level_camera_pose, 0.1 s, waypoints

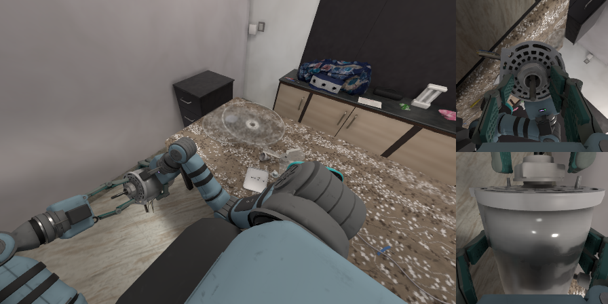R -283 487 285, -67 74 -4, -57 -49 66, 111. L -318 430 218, 43 51 75, -36 -66 65, 56. Camera 701, 0 74 67, 100 0 0
R429622321433574496443451566111 L420607304543551575464434565056

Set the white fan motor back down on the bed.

R430621321432573496443451566101 L420607304543550575419484556056
